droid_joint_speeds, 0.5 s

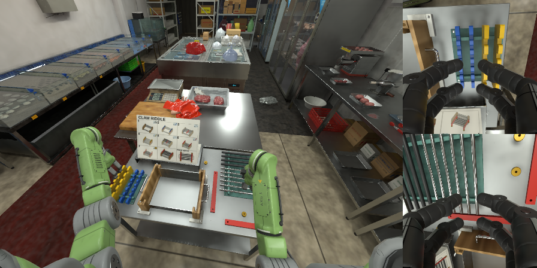R joints 4 -25 60 84 131 130 -39, 488 -237 215, 27 -6 -96, -94 22 -27, 17, tips 18 -17 146, 18 17 146, -18 17 146, -18 -17 146. L joints 28 19 41 53 120 147 -11, 538 435 226, 0 0 -100, 23 97 0, 18, tips 18 17 147, 18 -17 146, -18 -17 147, -18 17 147. Torso joints 831. Base. Head -1 42. Camera 118 -3 875, 74 -2 -68, -2 -100 0

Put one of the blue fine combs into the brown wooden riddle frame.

[-0.01, -0.02, 0.01, 0.02, -0.01, 0.01, 0.00, 0.86, 0.000, 0.000, 0.000, 0.000, 0.000, 0.000, 0.000, 0.000, 0.000, 0.000, 0.000, 0.000, 0.01, -0.02, 0.02, 0.01, -0.01, 0.01, -0.02, 0.86, 0.000, 0.000, 0.000, 0.000, 0.000, 0.000, 0.000, 0.000, 0.000, 0.000, 0.000, 0.000, 0.000, 0.118, -0.141, 0.148, 0.00, 0.00]
